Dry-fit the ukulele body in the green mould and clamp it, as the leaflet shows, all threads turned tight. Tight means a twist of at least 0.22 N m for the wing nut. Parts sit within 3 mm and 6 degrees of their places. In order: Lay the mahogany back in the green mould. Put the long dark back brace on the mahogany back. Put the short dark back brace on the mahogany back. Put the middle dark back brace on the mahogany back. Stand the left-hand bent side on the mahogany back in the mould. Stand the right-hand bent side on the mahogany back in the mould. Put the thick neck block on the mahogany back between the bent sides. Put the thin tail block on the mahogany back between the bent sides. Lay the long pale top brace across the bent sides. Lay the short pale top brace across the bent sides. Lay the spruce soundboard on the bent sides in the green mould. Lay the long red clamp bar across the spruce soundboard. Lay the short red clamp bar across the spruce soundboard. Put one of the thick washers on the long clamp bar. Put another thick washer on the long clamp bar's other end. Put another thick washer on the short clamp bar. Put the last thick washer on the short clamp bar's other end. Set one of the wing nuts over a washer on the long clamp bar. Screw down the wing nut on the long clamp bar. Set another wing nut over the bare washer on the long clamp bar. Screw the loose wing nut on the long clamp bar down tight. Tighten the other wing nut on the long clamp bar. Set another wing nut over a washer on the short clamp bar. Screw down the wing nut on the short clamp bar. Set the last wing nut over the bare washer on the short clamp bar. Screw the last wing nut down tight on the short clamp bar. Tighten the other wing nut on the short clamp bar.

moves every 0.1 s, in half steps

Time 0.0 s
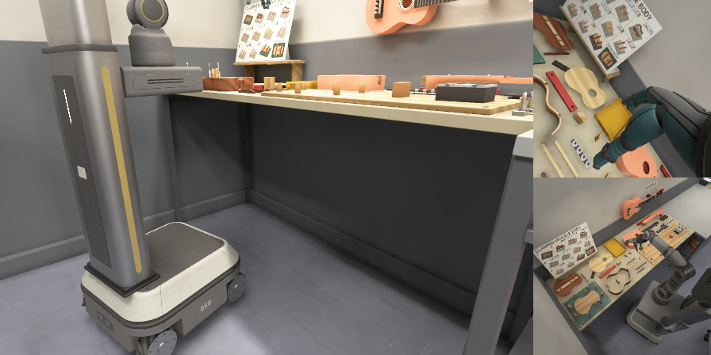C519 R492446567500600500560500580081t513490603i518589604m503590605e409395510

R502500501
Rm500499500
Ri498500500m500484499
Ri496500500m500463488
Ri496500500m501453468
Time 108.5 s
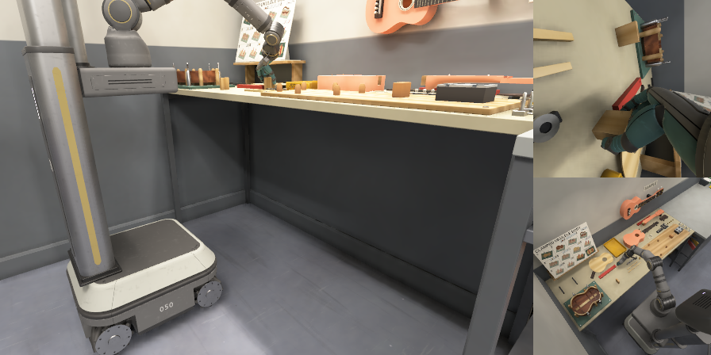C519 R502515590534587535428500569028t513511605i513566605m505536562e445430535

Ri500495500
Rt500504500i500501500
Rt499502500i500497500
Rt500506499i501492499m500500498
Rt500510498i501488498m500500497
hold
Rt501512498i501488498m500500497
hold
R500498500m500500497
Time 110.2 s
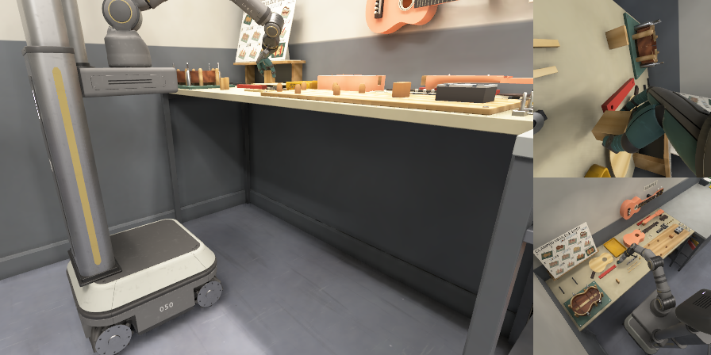C519 R502508590534587535428500569026t513512604i513564605m505538553e443427534

hold
R478488517500514500500
R451476533500530500500e453438508
R421466552500548500500e424410509
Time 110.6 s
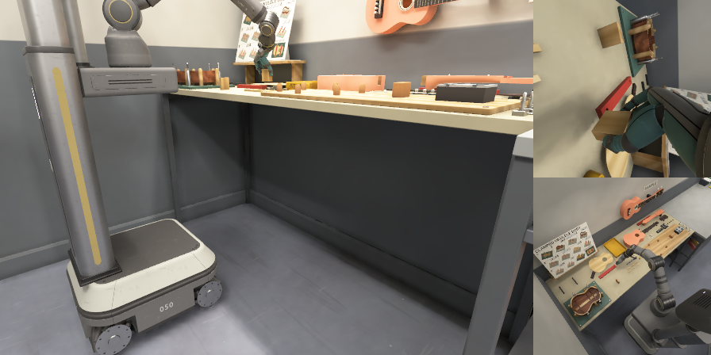C519 R500506592536587533432500574026t513512604i513564605m505538553e441423534

R400462563502562501500
R389464570502570501500t501510499i501490498
R384468570499570502500t501511499i501489498
R394476561499564502500t501512499
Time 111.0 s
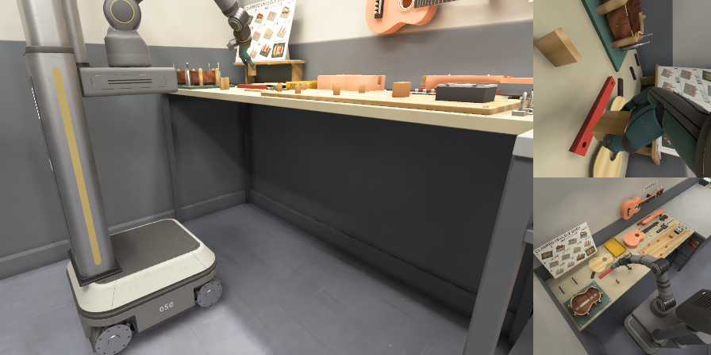C519 R481500605546587517467499594026t513512604i513564605m505538553e426409536

R409482552499556502500
R421486545497550501500e434472523
R429492539496542502500e422480546
R438494535496536502500t500511499e409486559
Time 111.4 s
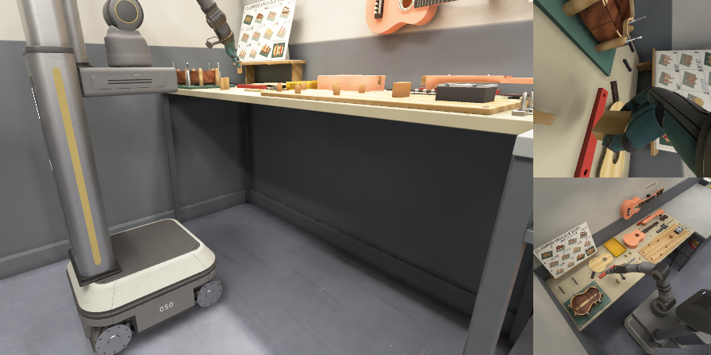C519 R469498612549587503494500600026t513512605i513564605m505538553e415403539

R448490531499534502500t500508499i500492499e404494561
R452486532502532501500e405498554
R453484534503530499500t500509499e406504550
R445484539501536498500
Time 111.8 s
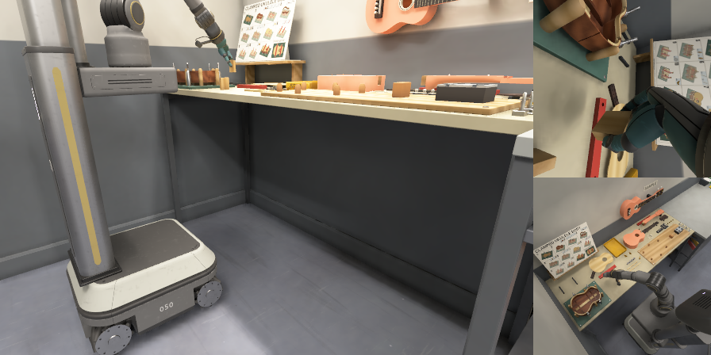C519 R461497616547588494512500599026t513512605i512564605m505538553e400402548

R436482547501542498500
R423478556501548498500t501510499i501491499
R410476566501556498500t501508499i501492499e399534541
R400476575501566498500t500509499i501491499e425538541
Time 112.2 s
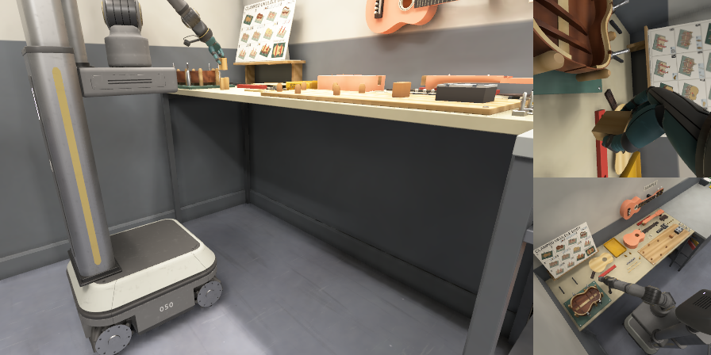C519 R448494625544588481539500592026t513512605i513564605m505538553e383406556

R395478583501572498500t500508499i501492499e453546549
R396480584501572498500e479556560
R409486575501564498500t500509499i501491499e497560562
R428492559501554498500t500510499i501490499e506558558
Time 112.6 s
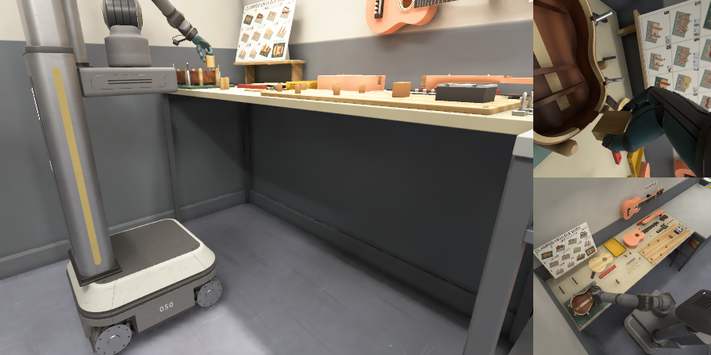C519 R433491637536588467568500573026t513512605i513564605m505538553e378414565

R456496536500536500500t500511499i501489498
R480496518t501512499
R494498506i501489498
Rt501509499i501492499
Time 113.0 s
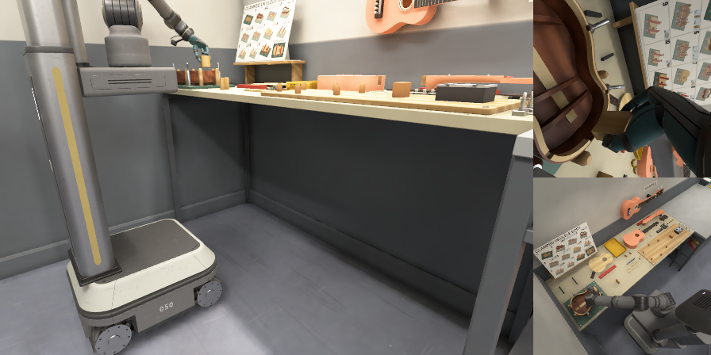C519 R428491642530588462579500562026t513512605i513564605m505538553e379420570

Rt500508499
hold
Rt500505499i500495499
Rm500499502
